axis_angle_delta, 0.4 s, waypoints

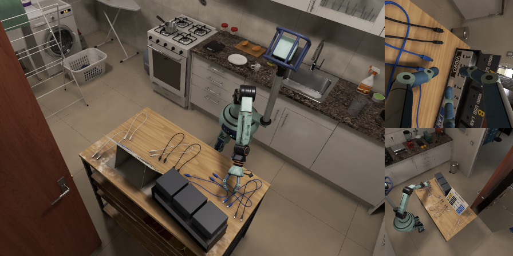R 611 346 131, 71 30 -64, 70 -28 65, 46, tips 0 -31 147, 27 16 147, -26 15 147. Base. Camera 1502 632 1574, -57 -40 -72, -62 78 6

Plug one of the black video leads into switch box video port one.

position: -0.4 1.1 -1.5; rotation: 0.61 0.08 -0.79 25.6; gripper: 4.6; thumb: 0.0 0.0 0.0; index: 0.0 0.0 0.0; middle: 0.0 0.0 0.0
base: 0.0 0.0 0.0
